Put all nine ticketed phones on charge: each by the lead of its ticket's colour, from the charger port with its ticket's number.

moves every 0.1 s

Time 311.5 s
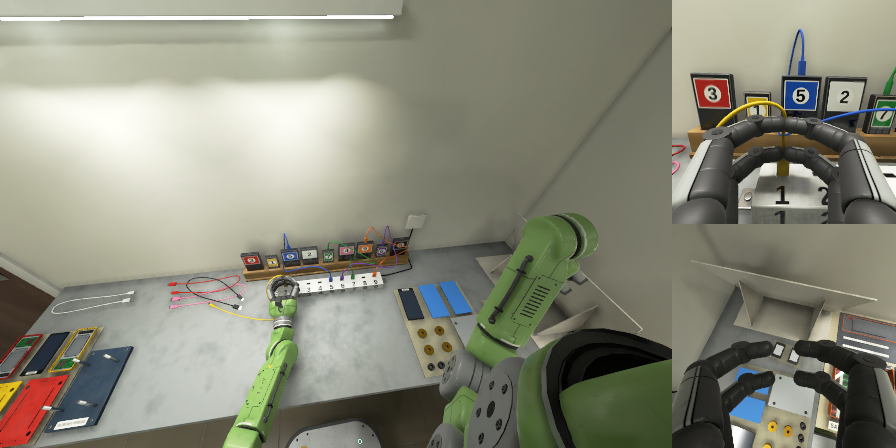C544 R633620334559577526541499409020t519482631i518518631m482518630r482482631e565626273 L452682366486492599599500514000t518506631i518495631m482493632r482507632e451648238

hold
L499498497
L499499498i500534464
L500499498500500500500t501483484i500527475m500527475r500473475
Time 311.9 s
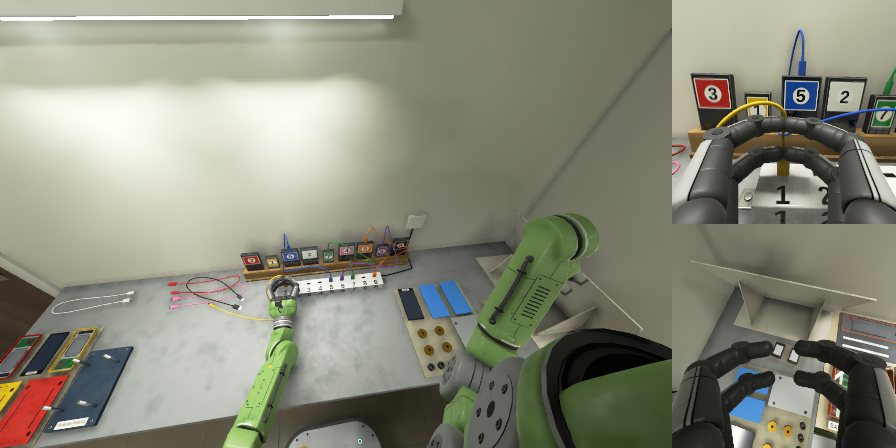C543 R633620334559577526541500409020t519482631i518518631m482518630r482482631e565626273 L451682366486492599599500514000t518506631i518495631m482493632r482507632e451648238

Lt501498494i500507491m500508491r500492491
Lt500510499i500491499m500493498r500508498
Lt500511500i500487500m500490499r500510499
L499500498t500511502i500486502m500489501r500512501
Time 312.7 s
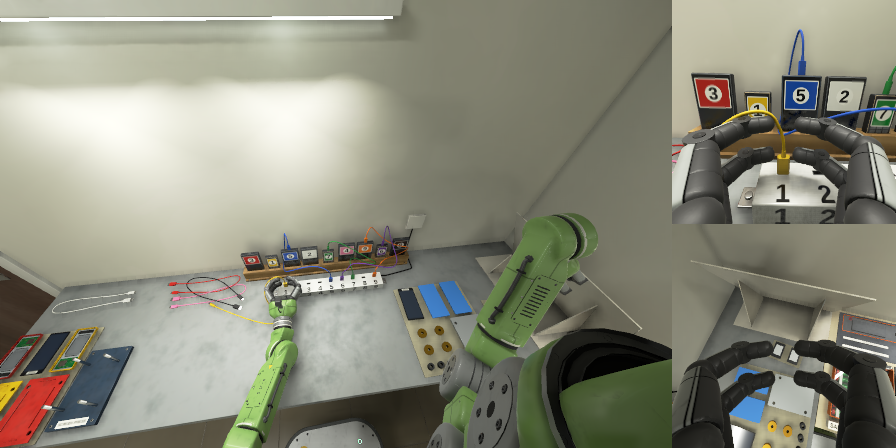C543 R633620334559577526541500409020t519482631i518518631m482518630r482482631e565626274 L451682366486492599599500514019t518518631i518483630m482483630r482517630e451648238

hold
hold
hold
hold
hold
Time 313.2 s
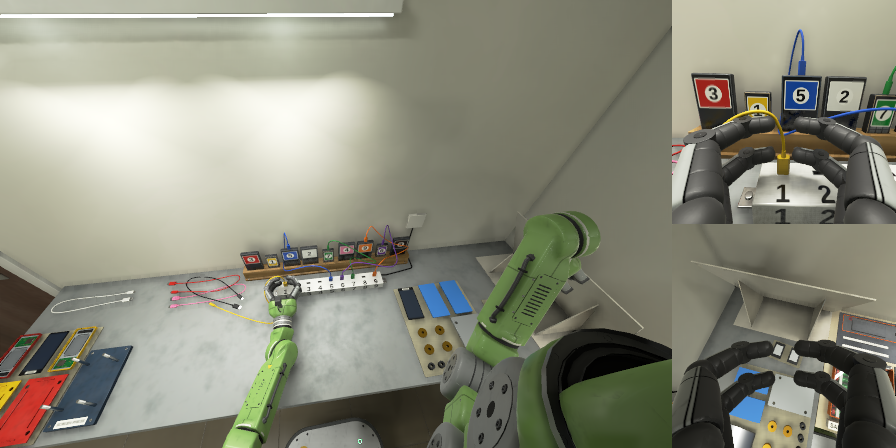C543 R633619334559577526541500409020t519482631i518518631m482518630r482482631e565626274 L451681366486492599599500514018t518517631i518483630m482483630r482517630e451648238

hold
L500499495i500501500m500501500r500499500
L501497486t500497498i500505498m500505498r500495498
L501495475498500501500t500499500i500501500m500501500r500499500
L498494464494501503500m500499501
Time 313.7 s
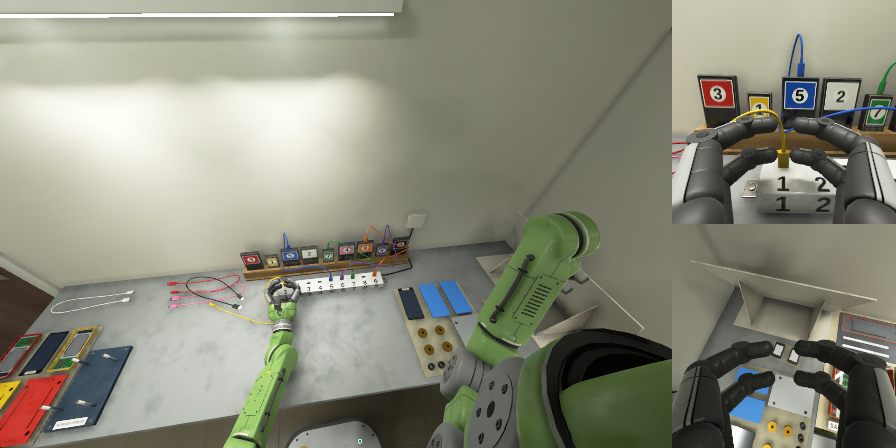C543 R633619334559577526541500409020t519482631i518518631m482518630r482482631e565626274 L452680361486494599599501514013t518515630i518486629m482486629r482514629e450647232

L491492461489503507500i500498501m500498501
L480491467484506512500
L474492478483508515500
L478495490488508513500
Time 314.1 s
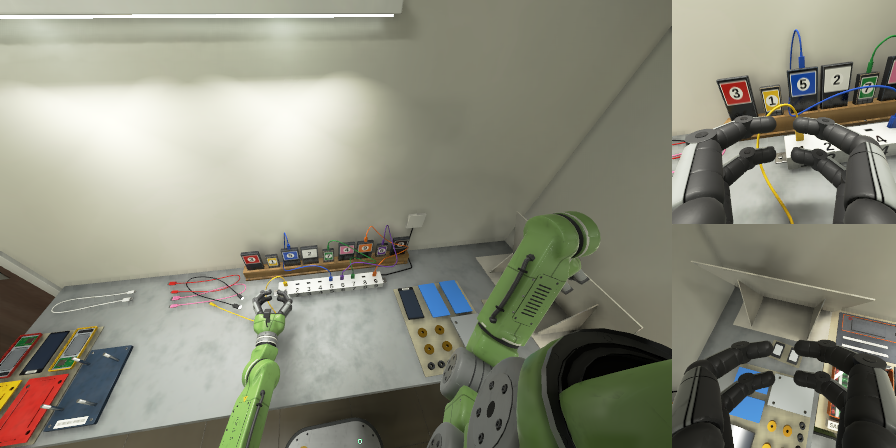C543 R633619334559577526541500409020t519482631i518518631m482518630r482482631e565626275 L446677349493512599598517505016t518516631i518484630m482484630r482515630e450643215

Re499498498 L483498499492507510500e512516494
L486498503495508509500
L485494504496510510500
L482494502495511512500
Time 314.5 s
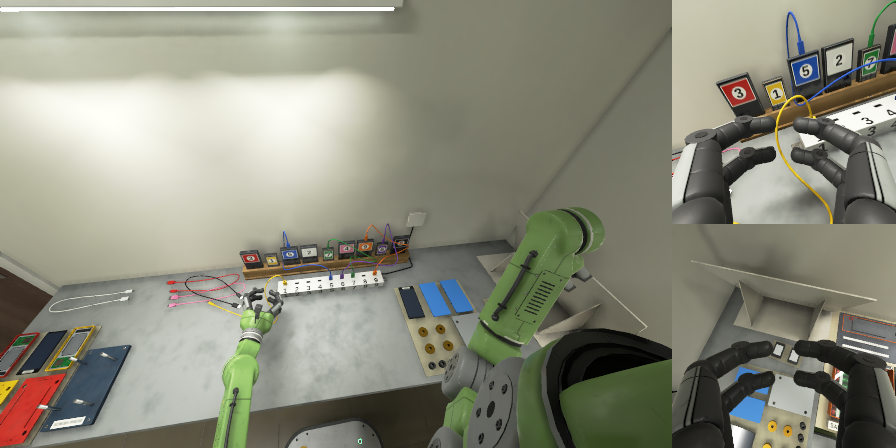C543 R633617334559577526541499409020t519482631i518518631m482518630r482482631e565623273 L440675348500521598595531493016t518516631i518484630m482484630r482516630e454646213

L476496500492512516500
L471498498489515520500
L469497496488517521500
L470497494487517521500
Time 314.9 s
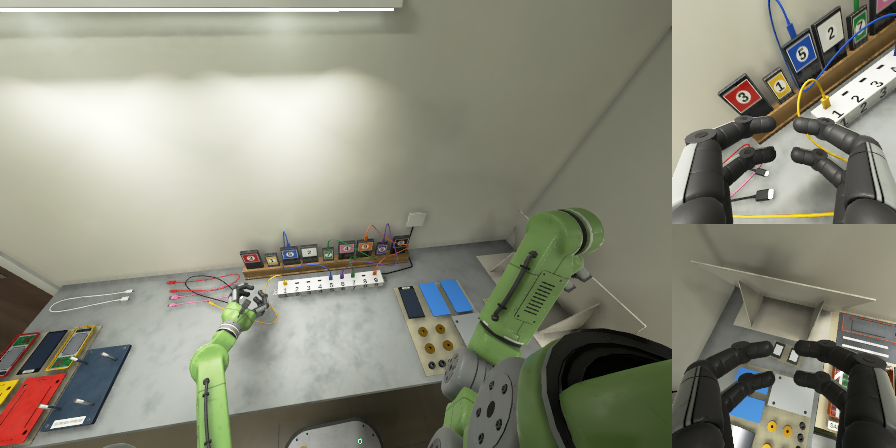C543 R633617334559577526541500409020t519482631i518518631m482518630r482482631e565623274 L429674348512536593581551470016t518516631i518484630m482484630r482516630e457647222

L472497493486517521500
L474498493485517521500
L474497494485518520500
L475497496485518519500
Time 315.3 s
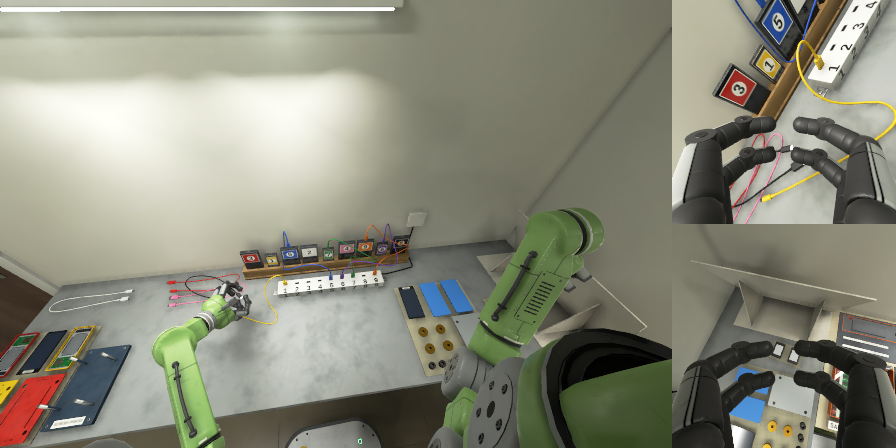C543 R633617334559577526541500409020t519482631i518518631m482518630r482482631e565623274 L419674345520557579553562442016t518516631i518484630m482484630r482516630e451646233

L475497499484518519500
L476497500484518518500
L477497501484519518500
L477498500483519517500
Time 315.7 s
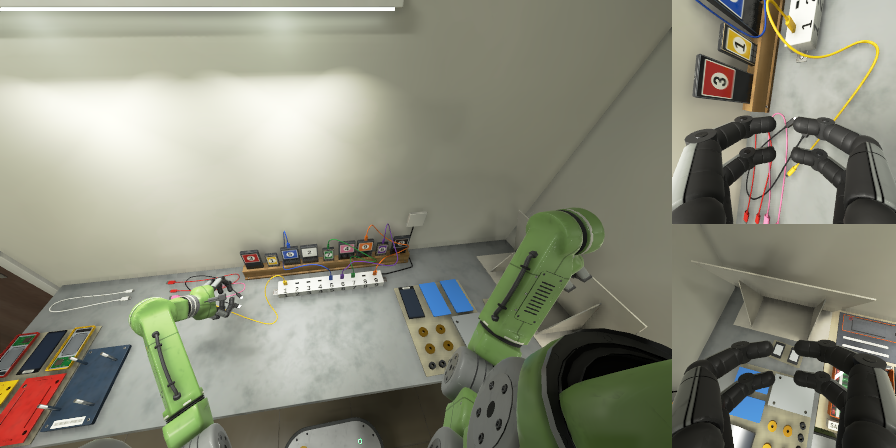C543 R633617334559577526541500409020t519482631i518518631m482518630r482482631e565623273 L409673345520578559519556420016t518516631i518484630m482484630r482516630e440643247

L477498501483519517500
L477499501483519516500
L478501501482518516500
L479504501481518515500
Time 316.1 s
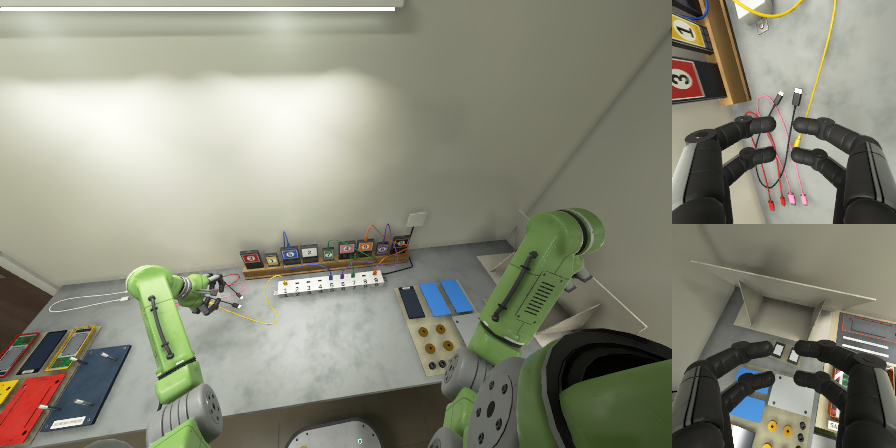C543 R633617334559577526541500409020t519482631i518518631m482518630r482482631e565623273 L399674345513593533484535408016t518516631i518484630m482484630r482516630e432637262

L481507501480519513500
L485510500481517511500
L489511500484514509500
L494514500488510506500
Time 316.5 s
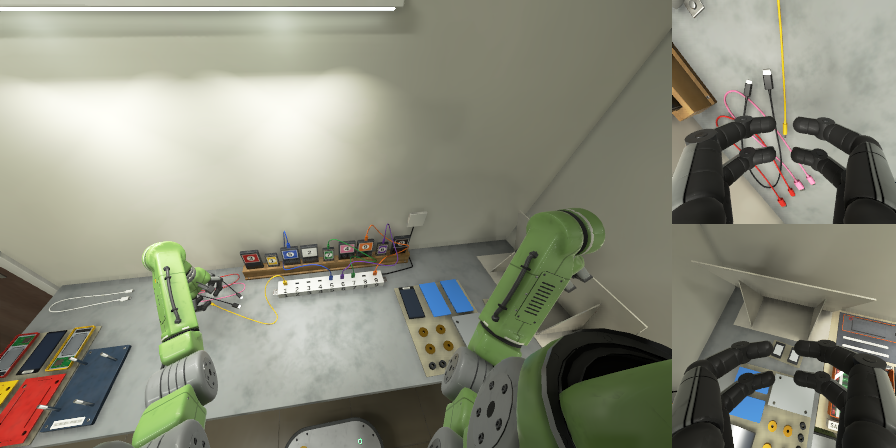C543 R633617334559577526541500409020t519482631i518518631m482518630r482482631e565623273 L392678344503600506458506409016t518516631i518484630m482484630r482516630e428631274

L497515499494505503500
L500514498
L500508498
hold
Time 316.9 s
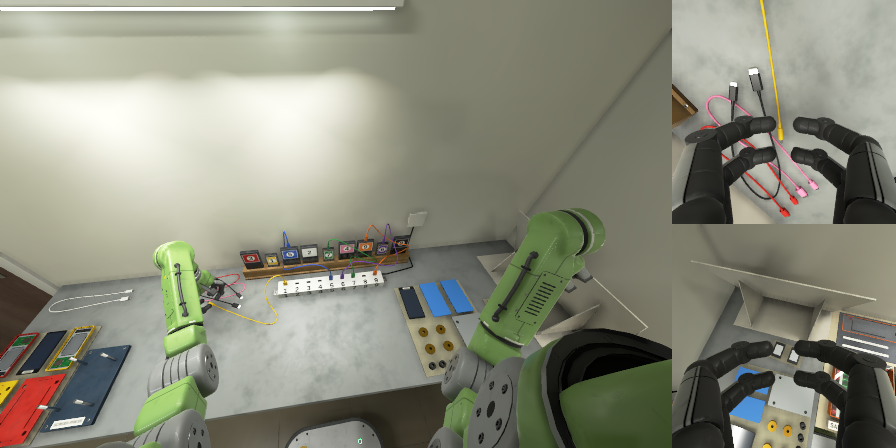C543 R633617334559577526541500409020t519482631i518518631m482518630r482482631e565623273 L391684344500600500454500411016t518516631i518484630m482484630r482516630e427631276

hold
hold
Re498496498 L501511501500498500500t500498500i500501500m500502500r500499500e501495500
L502522501500496500500t500496498i500505498m500505498r500495498
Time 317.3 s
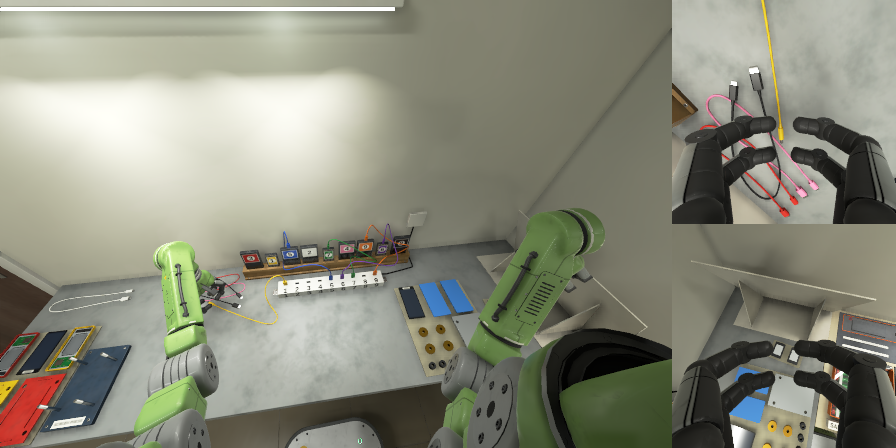C543 R633617334559577526541500409020t519482631i518518631m482518630r482482631e565623273 L391684344500600500454500411016t518516631i518484630m482484630r482516630e427630276

L502527501500495500500t500498499i500502499m500502499r500498499
L502526500500496501500t500500501i500500501m500500501r500500501
L501520500t500501501m500498501
L501517499i500499501
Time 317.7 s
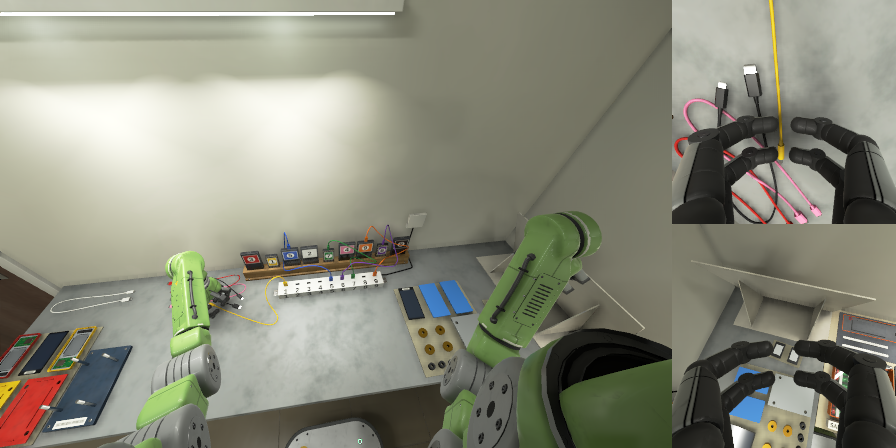C543 R633618334559577526541500409020t519482631i518518631m482518630r482482631e565624272 L392697345500600499460499408012t518514631i518486630m482486630r482514630e428632277

L500511500501500500500
L500509499
L500506498
L500505498
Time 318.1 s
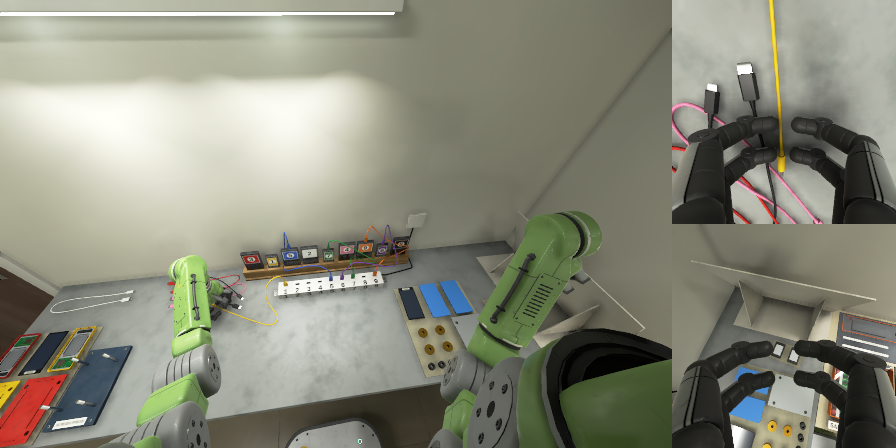C543 R633618334559577526541500409020t519482631i518518631m482518630r482482631e564624272 L392701345500600500460500408012t518514630i518486631m482485630r482514631e428633277

L500503499
hold
Lm500500501
Lt500497500i500502500m500502500r500497500
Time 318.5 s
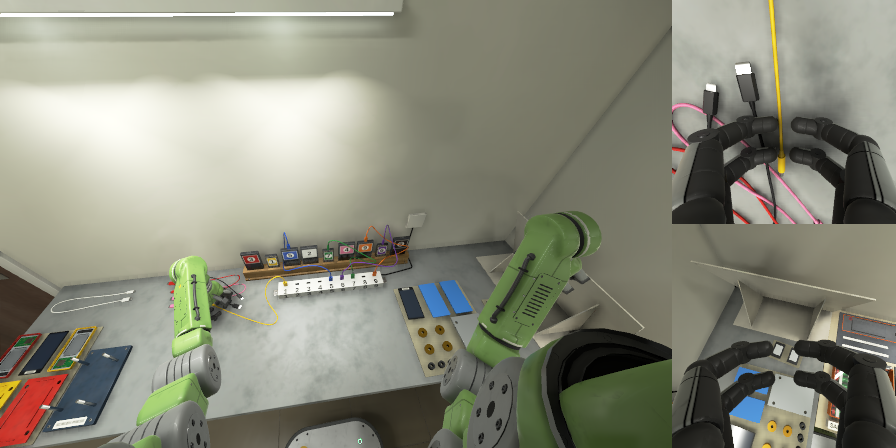C543 R633618334559577526541500409020t519482631i518518631m482518630r482482631e564624273 L392702345500600500460500408012t518514630i518486630m482486630r482514630e427633277

Lt500495500i500505500m500504500r500495500
Lm500504500
Lt500497500i500504500m500504500r500495500
Lt500497501i500504501m500504501r500495501
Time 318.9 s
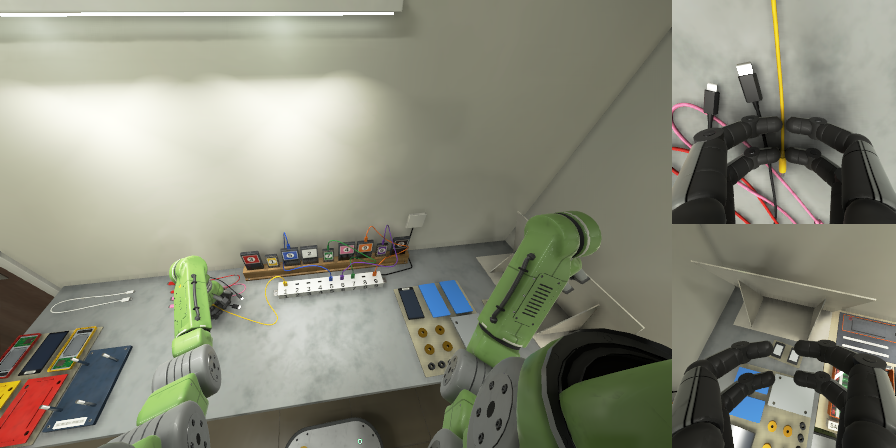C543 R633618334559577526541500409020t519482631i518518631m482518630r482482631e564624272 L392702345500600500460500408002t518509630i518491630m482489630r482509630e428633277

Lt500497501i500504501m500504501
Lt500497500i500505500m500499500r500501500
Lt500496500i500505500
Lt500495500i500506500
